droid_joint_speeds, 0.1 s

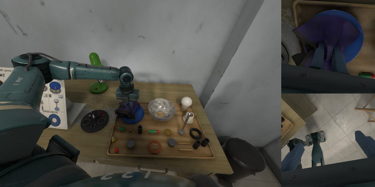R joints 119 72 -93 109 -74 110 -137, 380 -359 301, 1 0 -100, -8 -100 0, 110. L joints 91 60 -106 106 86 -75 62, 440 292 60, 1 0 -100, 28 -96 1, 16. Torso joints 321. Base. Head 28 40. Camera 104 40 509, 68 36 -64, 47 -88 0

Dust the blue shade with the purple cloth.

[-0.15, -0.20, -0.02, 0.06, -0.02, -0.22, 0.22, 0.36, 0.26, 0.08, 0.21, 0.12, 0.22, -0.38, -0.01, 0.92, 0.000, 0.000, 0.000, 0.00, 0.00, 0.00]
